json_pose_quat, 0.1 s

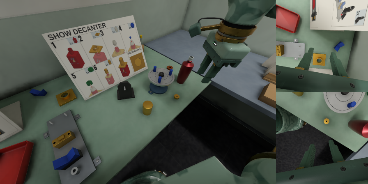R 391 -321 984, 0 -1 -100, 92 -38 1, 36. L 568 349 1017, -4 13 -99, 97 24 -1, 44. Base. Camera 213 -24 1207, 61 -19 -77, -31 -95 0
{"right": {"position": [0.391, -0.321, 0.984], "rotation": [0.005, 0.831, 0.556, -0.002], "gripper": 0.036}, "left": {"position": [0.568, 0.349, 1.017], "rotation": [0.055, -0.615, -0.786, -0.039], "gripper": 0.044}, "base": [0.000, 0.000, 0.000]}

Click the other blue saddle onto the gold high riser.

{"left": {"position": [0.614, 0.357, 0.999], "rotation": [0.060, -0.708, -0.701, -0.060]}}
